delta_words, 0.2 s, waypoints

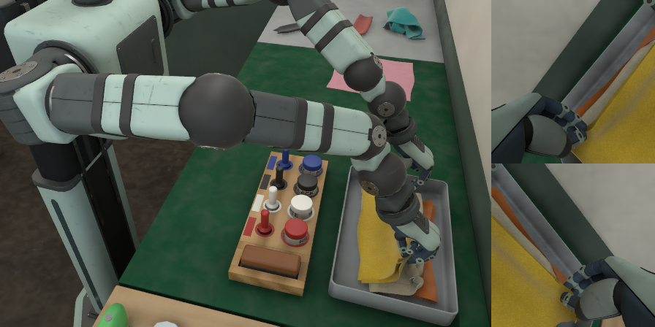R 279 608 448, -10 99 2, 96 10 -28, 0, tips 14 40 102, 19 52 105, 6 50 105, -8 36 47. L 330 609 627, -10 99 3, -96 -11 27, 0, tips 13 -38 103, 20 -47 105, 5 -49 104, -8 -36 47. Base. Camera 681, 0 66 75, 100 1 0

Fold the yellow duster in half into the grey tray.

R right 10 down 11 near 3 tipleft 1t501513494i499492497m499490496r500500500 L right 11 down 11 near 3 tipleft 1t502485493i498510496m500507496r500500500 B500500500
